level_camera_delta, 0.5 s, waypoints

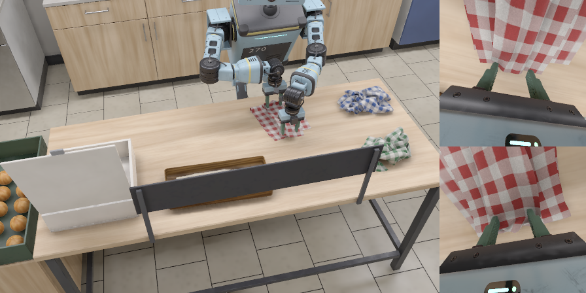R 226 1345 1610, 2 100 -7, -98 0 -22, 56. L 282 1344 1413, 0 100 1, 98 0 22, 56. Base. Camera 1386, -2 71 70, 100 3 0

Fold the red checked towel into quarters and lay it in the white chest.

R455438489505440503500 L542438551498440500500 B500500500
